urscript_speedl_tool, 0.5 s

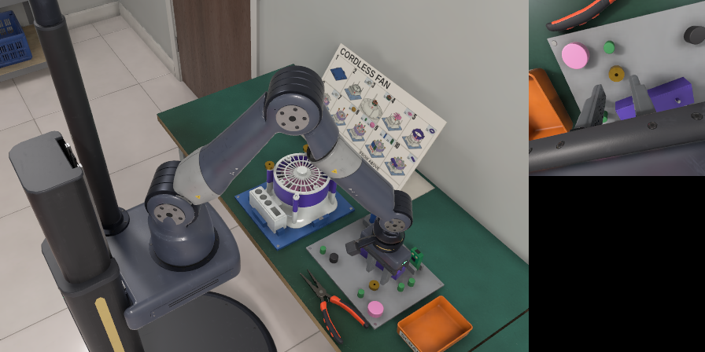R 271 1069 725, 0 100 1, -61 0 79, 34. Base. Camera 1128, 0 72 70, 100 -1 0

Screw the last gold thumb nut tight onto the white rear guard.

speedl(in_tool([0.004, -0.001, 0.063, 0.00, 0.00, 0.26]), a=5)
rq_move(176)
set_base([0.000, 0.000, 0.000])
